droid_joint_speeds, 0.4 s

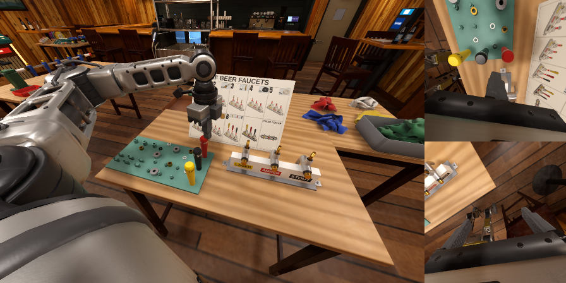R joints 119 61 -89 107 112 -110 50, 377 -282 310, 0 0 -100, 0 -100 0, 110. L joints 88 63 -81 113 93 -96 140, 402 267 161, 0 -4 -100, 100 1 0, 0. Torso joints 461. Base. Head 34 42. Camera 109 47 461, 61 42 -67, 57 -82 0

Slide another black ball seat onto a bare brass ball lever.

[0.00, 0.00, 0.00, 0.00, 0.00, 0.00, 0.00, 0.00, -0.24, 0.54, 0.08, 0.03, 0.26, 0.50, -0.19, 1.00, 0.000, 0.000, 0.000, 0.000, 0.00, 0.00]
